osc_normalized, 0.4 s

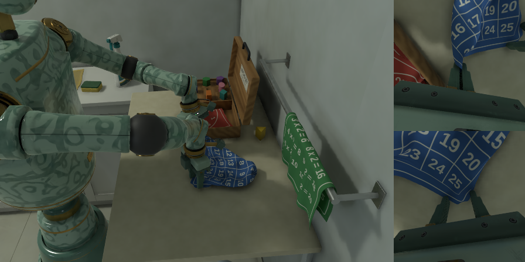R 468 -11 16, -1 0 -100, 42 -91 -1, 44. L 493 150 58, 17 -19 -97, -72 -70 1, 3. Base. Camera 437 -788 805, 4 80 -60, 100 -8 -4

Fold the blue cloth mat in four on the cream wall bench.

[0.004, 0.002, -0.026, 0.000, 0.000, 0.000, 0.26, 0.000, 0.000, 0.000, 0.000, 0.000, 0.000, 0.91, 0.000, 0.000, 0.000]
